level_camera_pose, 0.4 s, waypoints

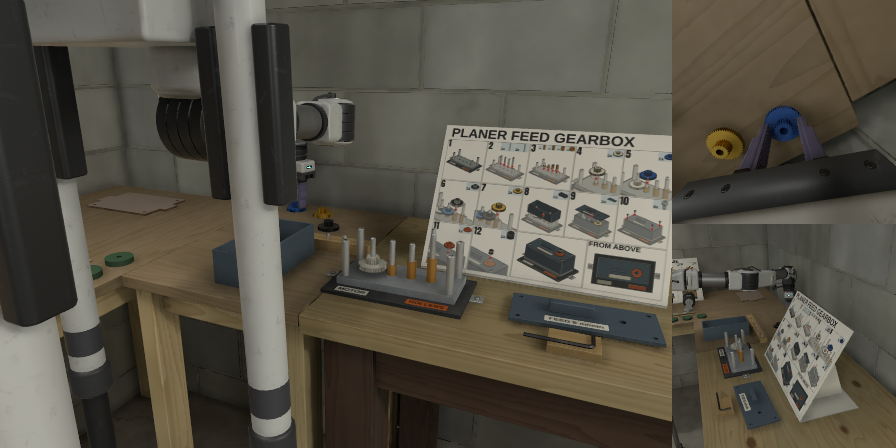R -112 377 1367, 0 100 1, -71 0 70, 36. Base. Camera 399, 0 31 95, 100 1 0
R472594592500600501429500570036 B500500500

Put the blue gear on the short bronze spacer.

R472594592500600501428500570002
